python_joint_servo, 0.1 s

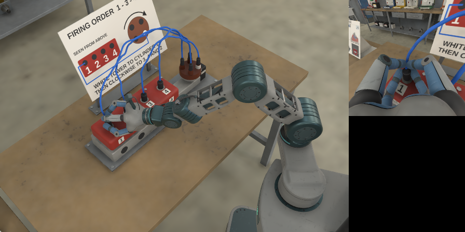R joints 75 -90 40 96 13 -26 147, 758 -57 179, 94 5 -32, -20 -69 -69, 19, tips 0 -14 154, 11 0 153, 0 24 158, -26 0 159. Torso joints 575. Base. Camera 274 655 1214, 19 -59 -78, -96 -28 -2
arm.servo_j([1.311, -1.569, 0.701, 1.672, 0.219, -0.453, 2.557])
arm.gripper.move(0.019)
arm.move_thumb(0.000, -0.014, 0.154)
arm.move_index(0.011, 0.000, 0.153)
arm.move_middle(0.000, 0.024, 0.158)
arm.move_ring(-0.026, 0.000, 0.159)
torso.move(0.575)
base.move(0.000, 0.000, 0.000)

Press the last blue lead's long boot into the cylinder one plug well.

arm.servo_j([1.298, -1.553, 0.741, 1.667, 0.214, -0.456, 2.558])
arm.gripper.move(0.004)
arm.move_thumb(0.000, 0.003, 0.143)
arm.move_index(-0.015, 0.000, 0.134)
arm.move_middle(0.000, -0.015, 0.132)
arm.move_ring(0.015, 0.000, 0.132)
